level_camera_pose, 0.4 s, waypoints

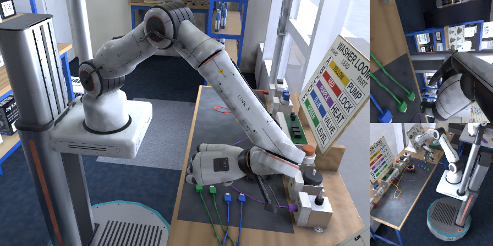R 74 619 696, -11 73 68, -99 -5 -11, 27, tips 21 33 177, 21 100 178, 9 62 105, -14 57 94, -30 56 84. Base. Camera 1555, 1 52 85, 100 -3 0
R518655424489573568401495489027t500500500i500500500m500500500r500500500l500500500 B500500500

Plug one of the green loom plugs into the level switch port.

R517660426486573567401495485023t500503500i500495499m500501500
